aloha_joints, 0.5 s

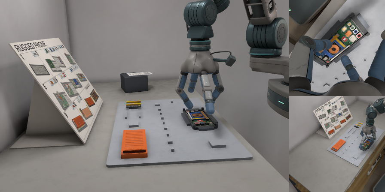R joints 56 -100 24 106 0 50 37, 430 129 58, 0 0 -100, 99 11 0, 37, tips 0 -28 158, 124 0 138, 0 28 157, -124 0 138. Torso joints 537. Camera 524 933 286, 9 -97 -24, -100 -8 -4
[0.969, -1.737, 0.413, 1.849, 0.002, 0.874, 0.652, 0.23, 0.000, -0.028, 0.158, 0.124, 0.000, 0.138, 0.000, 0.028, 0.157, -0.124, 0.000, 0.138, 0.537]

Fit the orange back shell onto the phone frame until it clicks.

[0.861, -1.633, 0.490, 1.686, 0.001, 0.966, 0.658, 0.23, 0.000, -0.028, 0.158, 0.124, 0.000, 0.138, 0.000, 0.028, 0.157, -0.124, 0.000, 0.138, 0.538]
